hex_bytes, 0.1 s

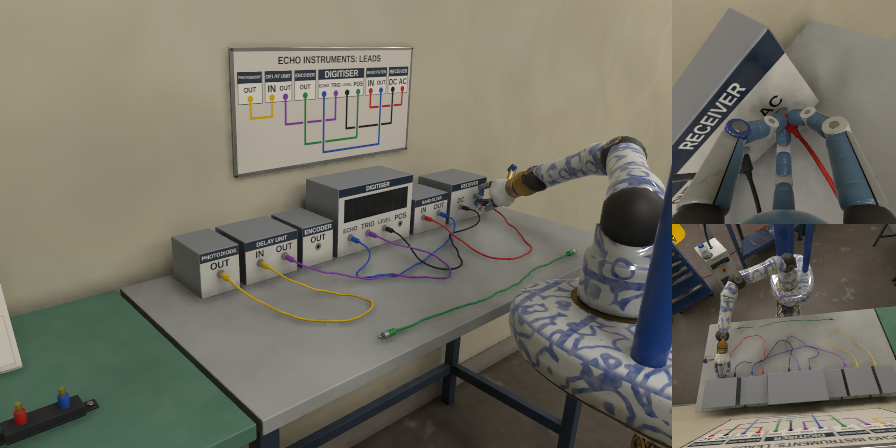R 478 515 1748, -40 51 76, 55 80 -24, 5, tips 0 -5 144, 12 6 146, -11 6 146. Base. Camera 1435, 1 33 95, 100 -2 0

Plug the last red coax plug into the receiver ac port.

7FD80D7ED800800800FFF8008277E281E7EE80C7E67E9812800800800
